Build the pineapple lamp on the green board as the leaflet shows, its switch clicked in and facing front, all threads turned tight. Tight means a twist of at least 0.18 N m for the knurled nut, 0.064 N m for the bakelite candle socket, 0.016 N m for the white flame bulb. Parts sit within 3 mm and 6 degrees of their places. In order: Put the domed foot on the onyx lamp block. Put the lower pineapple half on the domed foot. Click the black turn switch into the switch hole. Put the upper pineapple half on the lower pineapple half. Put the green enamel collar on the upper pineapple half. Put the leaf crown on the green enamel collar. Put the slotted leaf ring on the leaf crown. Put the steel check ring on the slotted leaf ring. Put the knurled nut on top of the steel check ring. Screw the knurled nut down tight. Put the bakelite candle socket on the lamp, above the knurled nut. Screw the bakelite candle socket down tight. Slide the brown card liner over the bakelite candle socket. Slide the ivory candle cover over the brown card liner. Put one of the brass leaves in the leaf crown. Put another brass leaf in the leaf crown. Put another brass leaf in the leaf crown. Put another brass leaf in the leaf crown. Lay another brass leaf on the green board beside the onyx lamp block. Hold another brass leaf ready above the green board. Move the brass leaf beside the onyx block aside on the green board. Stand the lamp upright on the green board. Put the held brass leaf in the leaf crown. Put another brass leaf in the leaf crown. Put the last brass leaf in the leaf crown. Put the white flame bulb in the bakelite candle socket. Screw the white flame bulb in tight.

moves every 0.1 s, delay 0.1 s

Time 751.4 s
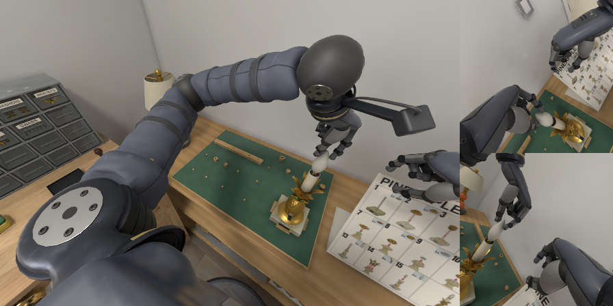C545 R591569306496587549493451587016t515525625i515569625m506543574r490540566l479539559e630550190 L557564320501600501415501448000t501464624i528443626m507456571r490459565l479460558e476545355

Lt510507500i491493500
Lt514506500i487494500
Lt511503499i490498500
Lt506497499i495503500
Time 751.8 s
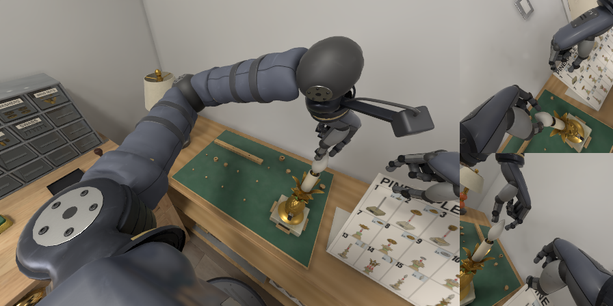C545 R591569306496587549493451587016t515525625i515569625m506543574r490540566l479539559e630550190 L557565320501600501415501448011t513471625i518435626m507456571r490459565l479460558e476545355

Lt502492499i500509499
Lt501489498i502512498
Lt498491498
hold
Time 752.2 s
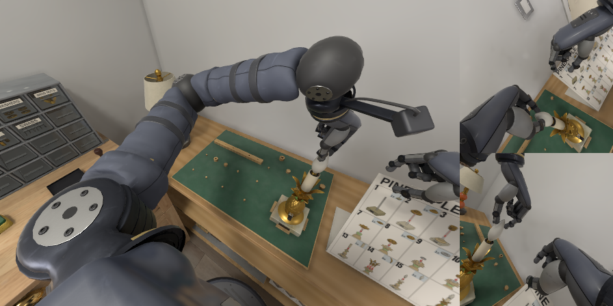C545 R591569306496587549493451587016t515525625i515569625m506543574r490540566l479539559e630550190 L557565320501600501415501448005t516468624i516439626m507456571r490459565l479460558e476545355

Lt497491498i502509497
Lt497491498i503509497
Lt497490498i504509497
Lt498489498i504510497
